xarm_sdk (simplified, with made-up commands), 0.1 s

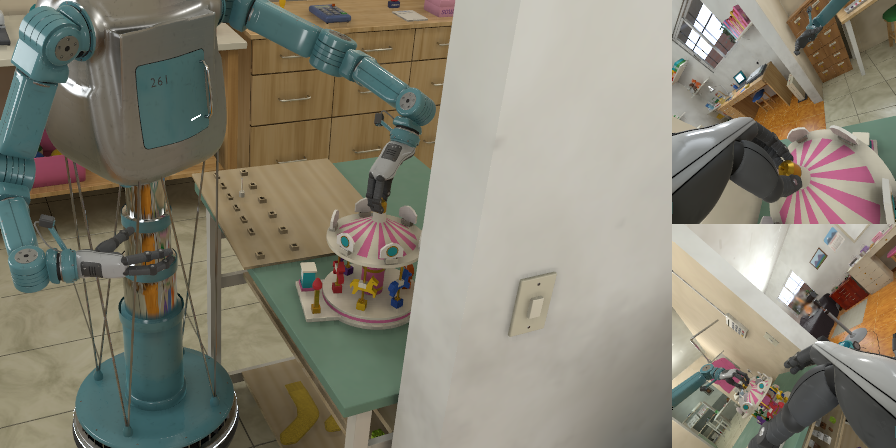R 347 -286 242, 6 100 6, 100 -6 -2, 96, tips 15 -12 123, 21 106 124, 4 106 125. L 587 159 253, 0 0 -100, -16 99 0, 20, tips 16 -29 124, 21 -63 125, 4 -64 125. Base. Camera 1417 -1162 1084, -50 71 -50, 79 61 7
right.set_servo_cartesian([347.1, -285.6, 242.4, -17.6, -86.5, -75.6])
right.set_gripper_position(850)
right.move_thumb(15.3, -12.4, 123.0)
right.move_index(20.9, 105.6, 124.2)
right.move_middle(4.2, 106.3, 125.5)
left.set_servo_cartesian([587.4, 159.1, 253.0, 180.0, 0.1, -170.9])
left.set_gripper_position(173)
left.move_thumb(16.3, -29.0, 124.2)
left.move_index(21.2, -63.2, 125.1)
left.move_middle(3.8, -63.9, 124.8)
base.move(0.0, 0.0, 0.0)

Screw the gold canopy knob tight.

right.set_servo_cartesian([347.5, -285.6, 242.3, -18.1, -86.5, -75.1])
right.move_thumb(14.8, -12.0, 122.6)
right.move_index(21.6, 106.1, 124.3)
right.move_middle(4.2, 105.9, 125.4)
left.set_servo_cartesian([590.1, 158.0, 253.0, 180.0, 0.1, -163.6])
left.set_gripper_position(177)
left.move_thumb(16.3, -27.9, 124.2)
left.move_index(20.9, -64.1, 125.1)
left.move_middle(3.8, -64.9, 124.8)
